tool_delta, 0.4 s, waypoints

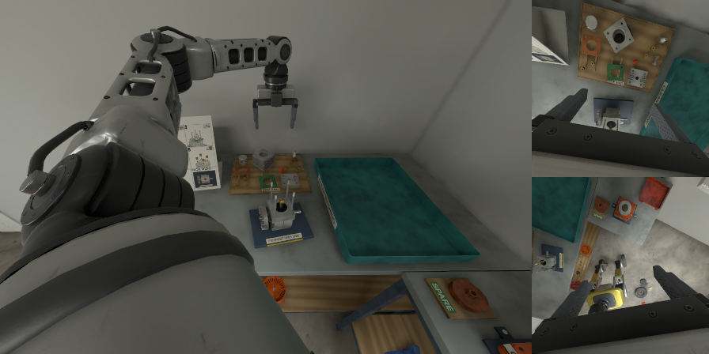R 370 15 -65, 0 100 0, 60 0 -80, 110. L 29 274 573, 0 100 0, 100 0 5, 110. Base. Head 53 42. Camera 556, 0 67 74, 100 0 0

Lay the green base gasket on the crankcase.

R500500500 L505497542502508497500 B500500500
